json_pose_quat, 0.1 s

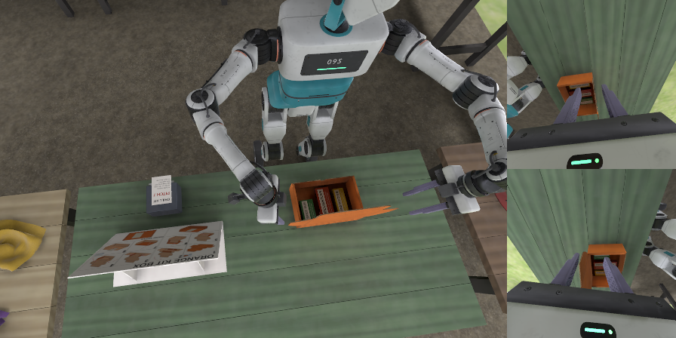R 585 -220 229, 8 32 -94, -98 18 -2, 60. L 603 204 243, 1 -34 -94, 100 4 0, 51. Base. Camera 739 -333 1053, -35 5 -94, 10 99 1
{"right": {"position": [0.585, -0.220, 0.229], "rotation": [0.133, -0.633, 0.756, 0.099], "gripper": 0.060}, "left": {"position": [0.603, 0.204, 0.243], "rotation": [0.124, 0.683, 0.709, -0.122], "gripper": 0.051}, "base": [0.000, 0.000, 0.000]}

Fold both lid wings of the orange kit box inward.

{"right": {"position": [0.608, -0.217, 0.237], "rotation": [0.126, -0.683, 0.710, 0.112]}, "left": {"position": [0.603, 0.204, 0.242]}}
